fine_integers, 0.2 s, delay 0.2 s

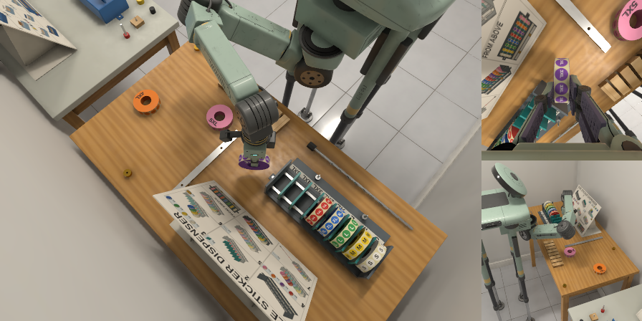R 551 62 142, 0 0 -100, -77 -64 0, 24. Base. Camera 768 251 904, -22 -26 -94, -70 72 -3
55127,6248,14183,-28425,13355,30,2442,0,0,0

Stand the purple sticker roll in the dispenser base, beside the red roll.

54314,12797,20595,-30402,7923,14,1,-7,7,0
